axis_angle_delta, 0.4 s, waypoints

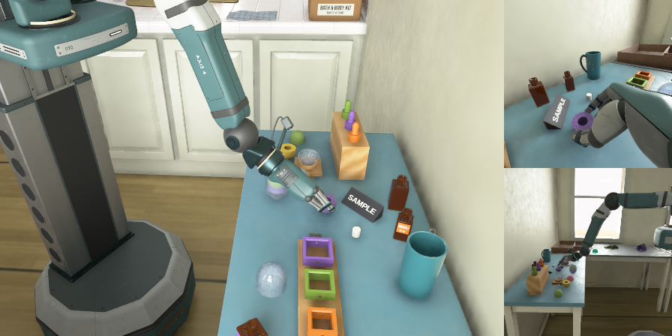R 745 125 32, 40 57 -72, 82 -58 0, 24, tips 15 18 124, 15 72 125, 6 44 71. Camera 1026 -543 617, -48 67 -57, 82 57 -2

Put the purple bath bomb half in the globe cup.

position: 0.0 0.0 0.5; rotation: -0.53 -0.24 -0.81 0.1; gripper: 0.9; thumb: 0.1 1.2 -0.2; index: 0.1 -1.0 -0.2; middle: 0.0 0.0 -0.6
